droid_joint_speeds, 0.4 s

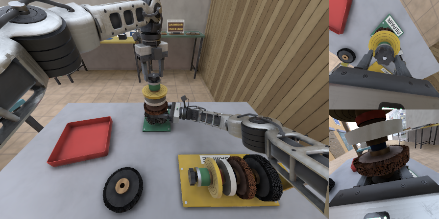R joints 64 12 -103 37 21 58 -127, 577 40 104, 18 98 0, 98 -18 0, 62. L joints 107 -1 -103 36 -70 96 -110, 577 46 299, 0 0 -100, 55 -83 0, 60. Torso joints 353. Base. Head 0 42. Camera 124 0 513, 75 0 -67, 0 -100 0

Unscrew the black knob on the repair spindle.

[0.00, -0.02, 0.00, -0.02, 0.00, 0.00, 0.00, 0.44, -0.02, 0.01, 0.07, 0.01, -0.07, 0.02, -1.00, 0.45, 0.000, 0.000, 0.000, 0.000, 0.00, 0.00]
